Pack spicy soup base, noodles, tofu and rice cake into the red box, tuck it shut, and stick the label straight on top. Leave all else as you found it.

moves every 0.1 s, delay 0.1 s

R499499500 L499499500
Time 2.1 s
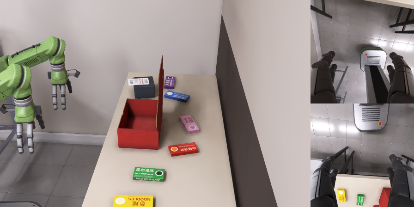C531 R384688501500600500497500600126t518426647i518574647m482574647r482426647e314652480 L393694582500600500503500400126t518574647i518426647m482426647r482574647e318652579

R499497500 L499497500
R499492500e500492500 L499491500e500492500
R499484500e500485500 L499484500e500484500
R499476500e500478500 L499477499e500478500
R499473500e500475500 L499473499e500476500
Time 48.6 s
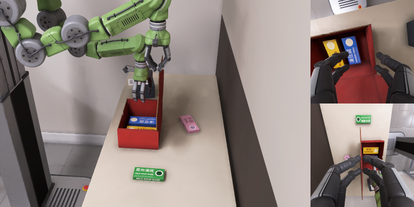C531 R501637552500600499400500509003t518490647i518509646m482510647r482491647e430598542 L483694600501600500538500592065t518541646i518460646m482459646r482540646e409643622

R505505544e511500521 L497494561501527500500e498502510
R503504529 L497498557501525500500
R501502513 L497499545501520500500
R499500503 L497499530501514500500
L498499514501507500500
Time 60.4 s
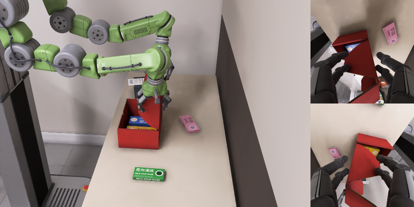C531 R495676538493593535402500479068t518458647i518542647m482541647r482457647e422621525 L501676602487593466593500464068t518542647i518458646m482459647r482543647e432631627

R481508504 L480508499r500499500
R479510503r500502500 L479510501
R481513502 L480513501r500498500
R483515502m500499499 L483516501m500501499r500497500
R485518501r500503500 L486518501r500496500
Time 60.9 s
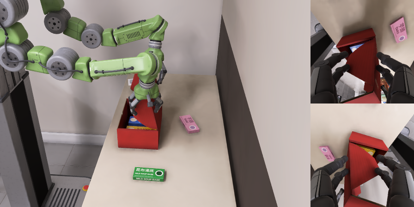C531 R486682540493593535403501477068t518458647i518542647m482540647r482456646e414626526 L491682602487593467592499462068t518542647i518458646m482460647r482545646e423637627

R487520501m500499499r500504500 L487520501500500501500
R489521501m500499500 L488521501m500501500r500495500
R490521502m500499500r500505501 L490521501
R491521501 L491521501r500494500
R493522501r500505501 L493522500
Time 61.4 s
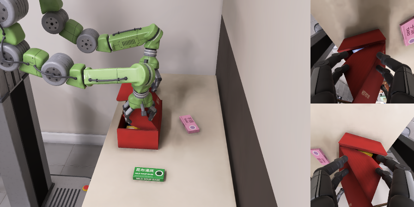C531 R481693540492593535403501477068t518458647i518542647m482542646r482457647e409632527 L486693602487593466592499462068t518542647i518458646m482458646r482543646e417642628

R495521501r500505500 L495520500m500502500
R497517501r500505500 L497517500r500495501
R498512501 L498512500
R499506501499500501500
L499503499
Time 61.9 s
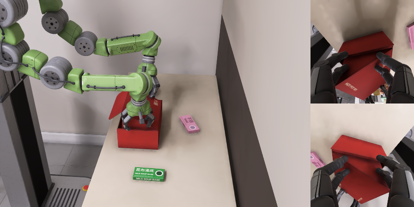C531 R480699540493593535403502477068t518458647i518542647m482543646r482459646e408635527 L485699603487593466592498461067t518541647i518458646m482457647r482541646e416645628

R499502501 Lm500504500r500497501
Rm500496500 Lt500501500
Lr500498501
Rr500502501 Lm500505500
R499500500t500493499i500506500m500501500r500496501 L499500500r500499501
R499497500t500489499i500508500m500505500r500492501 L499498500
R500492497t500491500m500507500r500491501 L500493503m500505500
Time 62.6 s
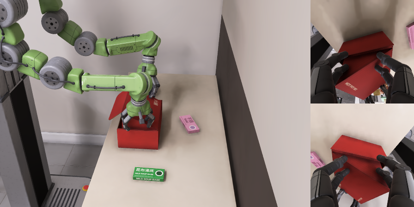C531 R480699540493593535403501477077t518453646i518546647m482544647r482456647e408634527 L485699603487593466592498461068t518542646i518458646m482457647r482541647e416645628

R500486493t500497500m500507500r500493500 L502487508r500499501
R500482486500502500500m500506500r500497499 L503482514500498500500
R499481478500505500500m500503500 L503481521500495500500r500501499
R499480475498508501500m500501500 L502483526501492499500m500498500r500501499
R499480479496509502500m500499500 L500486526502491497500m500497500
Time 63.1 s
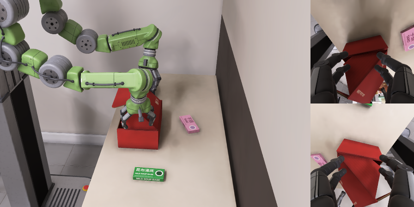C531 R480691531494594535401500483084t518450646i518550647m482551647r482450647e408631524 L487691611490593466595499467068t518542647i518458646m482461647r482541647e416642631

R500476487492508503500 L496490526503492494500
R500468495488508504500 L491492525504492490500m500498500
R500462501484508505500 L487493526506492487500
R499458503482508507500 L484493528507491485500
R495460509484508507500 L484492529508491485500
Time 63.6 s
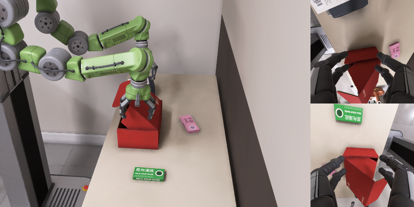C531 R480674528491599514400491500084t518450646i518550647m482550647r482450646e410622527 L483687626513596474597482482068t518542647i518458646m482459647r482542647e401648632

R491467517488506506500 L484492529509491485500
R485478529492504505500 L485493528510491486500
R481488543496502503500 L486494526509492487500
R483497553 L488495520508494489500
R490502559 L491496514506495492500
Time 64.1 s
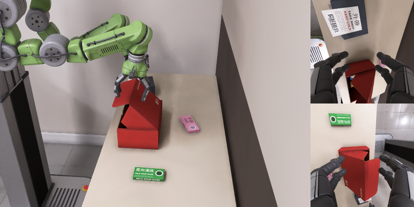C531 R473664545485599501401485508084t518450646i518550647m482550647r482450646e407615535 L476683640539592492591461491068t518542647i518458646m482458647r482542647e381652629

R497507559 L495497508503497496500
R502513555e510507520 Le497499499
R504515544e509504517 Le500498500
R502514529
R500509515
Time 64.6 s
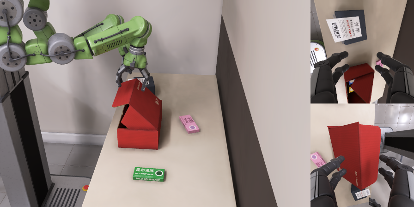C531 R473670571484599501402484508084t518450646i518550647m482550647r482450646e411618544 L476683642542591496590458493068t518542647i518458646m482458647r482542647e378652629

R499503505
hold
hold
hold
hold
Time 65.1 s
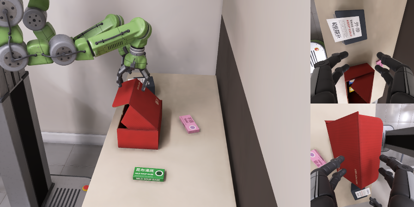C531 R473671572485599502402485508084t518450646i518550647m482550647r482450646e411619545 L475683642542591496590458493068t518542647i518458646m482458647r482542647e378652629

hold
R500500499 L500500500
hold
hold
hold
R497504499499500499500 Lt500494500i500506500m500506500r500494500
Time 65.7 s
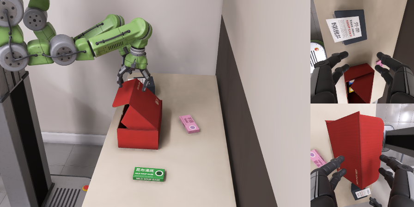C531 R474671572485599502402485508084t518450646i518550647m482550647r482450646e411620545 L475683642542591496590458493068t518542647i518458646m482458647r482542647e378652629

R496509500499500498500 Lt500489500i500511500m500511500r500489500
R495513500500500497500 Lt500488500i500512500m500512500r500488500
R495515500500500497500 Lt500488500i500512500m500512500r500488500
R495517500500500497500 Lt500488500i500512500m500512500r500488500
R497516500 Lt500495499i500507498m500508498r500493498
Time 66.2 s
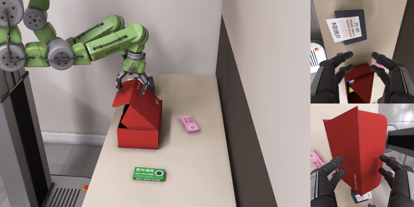C531 R472678572489599501401489508084t518450646i518550647m482550647r482450646e407626544 L475683642542591496590458493037t518526647i518473647m482473647r482527647e378652629

R501517499 Lt500484495i500524492m500524492r500476492
R504516499 Lt500498500i500503500m500503500r500497500
R505517499499500498500 Lt500491498i500511497m500512497r500488497
R505516499499500496500 Lt500505503i500492504m500491504r500508504
R506516499500500496500m500499500
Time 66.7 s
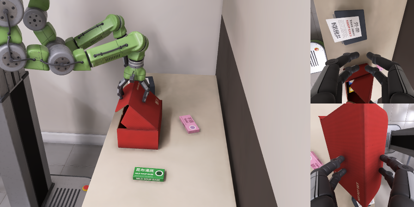C531 R475688572492600500401492508085t518450646i518551646m482551647r482450646e408630544 L476683642542591496590458493017t518517646i518485645m482485645r482515645e378652629

R507515498500500496500 Lt500505502
R507514498500500496500m500498500r500501500 Lr500504501
R506514498500500496500
R501514499500500492500i500498500m500497500 Li500499500
R496513499499500488500 L499500499
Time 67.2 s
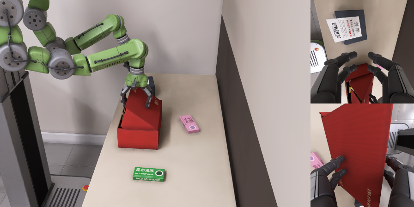C531 R478694572500600500400500508086t518450646i518552646m482552646r482450646e406635544 L476683642542591496590458493025t518521647i518480647m482479647r482521647e378652629

R492512500499500488500t500500501i500496501m500496501
R492512500499500489500m500496501
R493512500499500493500t500501501m500496501r500501501
R494512500m500496500
R494511500t500504500i500495500m500495500r500507501
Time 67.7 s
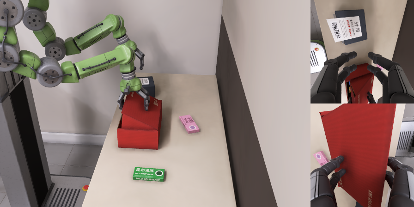C531 R475700572516599498402516508086t518448647i518551647m482551647r482448646e396641541 L475683642542591496590458493026t518521647i518479647m482479647r482521647e378652629

R495511499t500508500i500491500m500491500r500512500
R496508499r500513500
Ri500490500m500490500
Rt500509500i500489500m500489500r500515500
R496504499t500508500i500492499m500491499r500514500
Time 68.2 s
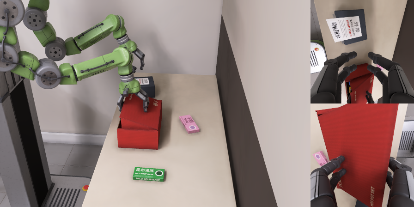C531 R475701572518598498402518508079t518451647i518545647m482545647r482449646e394642541 L475683642542591496590458493026t518521647i518479647m482479647r482521647e378652629

Rt500506500i500496499m500496499r500511500
Rt500504500i500500499m500499500r500508501
Rt500503500i500502500m500501500r500506501
Rt500502500m500502500 L498498500
Ri500501501r500505501
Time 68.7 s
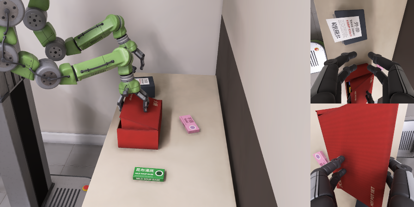C531 R475701572518598498402518508081t518450646i518547647m482547647r482449646e394642541 L475683642542591496590458493026t518521647i518479647m482479647r482521647e378652629

Rt500502500m500501500
Ri500499500r500505500
Ri500499499
hold
R497503499500500502500t500502501i500498500r500505501
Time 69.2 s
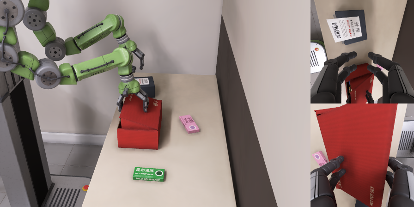C531 R475702572517599498402517508086t518449646i518551646m482551647r482448646e394642541 L475683642542591496590458493026t518521647i518479647m482479647r482521647e378652629

hold
R496502499500500505500i500499500m500499500r500504501
R494501500501500511500t500496501i500504501m500504501r500498502
R491501500501500514500t500489500i500512500m500512500r500490501
R489504500501500512500t500489500i500514500m500514500r500488500
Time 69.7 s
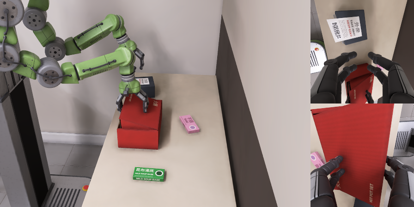C531 R473701572507600499401507508097t519442647i518556647m482556647r482442647e398640542 L475683642542591496590458493026t518521647i518479647m482479647r482521647e378652629

R490507500500500508500t500489499i500511499m500511499r500489499
R491510500t500492499r500492499
R492512500t500494499r500494500
R495512499t500496499i500501500
R498510499
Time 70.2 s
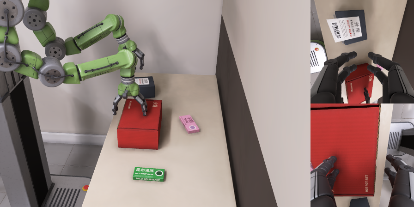C531 R469705572502600499400502508121t519429646i518567646m482567646r482430646e398641542 L475682642542591496590458493026t518521647i518479647m482479647r482521647e378652629

R498508499t500501500r500501500
R498505499t500503501
R499494499t500504501r500502501
R499482499t500504501r500504501
R500470500
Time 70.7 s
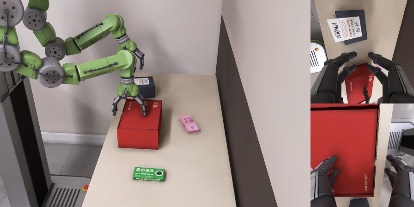C531 R469703572501600499400501508118t519432646i518567646m482567646r482431646e397640542 L475683642542591496590458493026t518521647i518479647m482479647r482521647e378652629

R498470500
R497482500
hold
hold
hold
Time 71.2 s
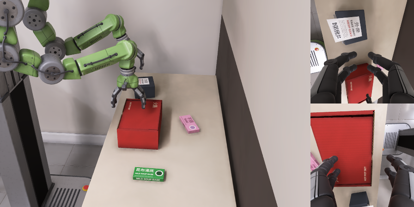C531 R469695572500600499400500508118t519433646i518567646m482567646r482433647e398638542 L475683642542591496590458493026t518521647i518479647m482479647r482521647e378652629

B498499503
B491495515
B480488532
B470481549
L493496497 B464477559
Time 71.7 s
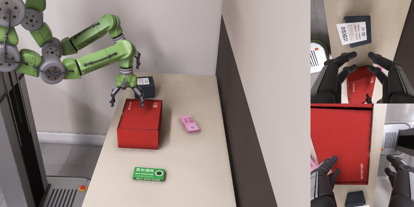C531 R463696579500600499400500500118t519433646i518567646m482567646r482433647e393638541 L463683649542591499591458501026t518521647i518479647m482479647r482521647e366652626

B463477561
R499499498 B466480555
B474485542
B486491524
hold
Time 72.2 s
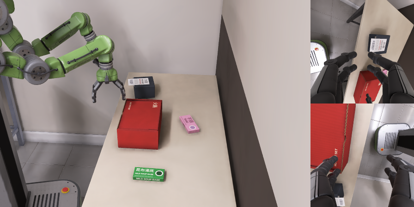C531 R444694587501600499402501482118t519433646i518567646m482567646r482433647e385638540 L432682656542590507589457516026t518521647i518479647m482479647r482521647e343652619

hold
hold
hold
hold
hold
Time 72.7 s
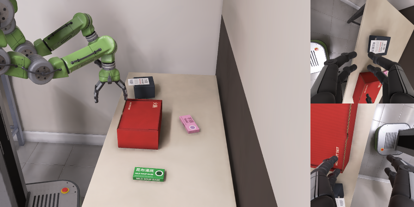C531 R446695588500600499402500483118t519433646i518567646m482567646r482433647e385638540 L434683657542591507589458516026t518521647i518479647m482479647r482521647e343652619

hold
hold
hold
hold
Rt500502500i500497500m500497500r500503500 L500500500500496501500
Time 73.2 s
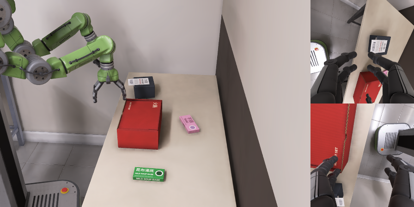C531 R446695587500600499402500483117t519433646i518567646m482567646r482433647e385638540 L434683657541591507589458517026t518521647i518479647m482479647r482521647e343652619

Rt500504500i500495500m500494500r500505500 L500500499499492503500
Rt500504500i500495500r500505500 L501501499498485506500
Rt500503500i500495500m500495500r500505500 L504503499497479509500
Rt500502500i500495500m500495500r500505500 L506504500496475510500
Rt500502500i500495500m500495500r500505500 L507505500495473510500
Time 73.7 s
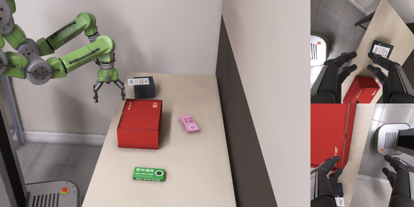C531 R445695587500600499402500483105t519438647i518560646m482559646r482440647e385638540 L435684657527595513584470544026t518521647i518479647m482479647r482521647e350650622

Rt500503500i500495500m500494500r500505500 L506505500493472510500
Rt500504500i500495500m500494500r500505500 L505504501492472509500
Rt500504500i500495500m500494500r500505500 L505504501492472508500
Rt500504500i500495500m500494500r500505500 L505504501491472507500
Rt500504500i500495500m500494500r500505500 L504505501490472507500
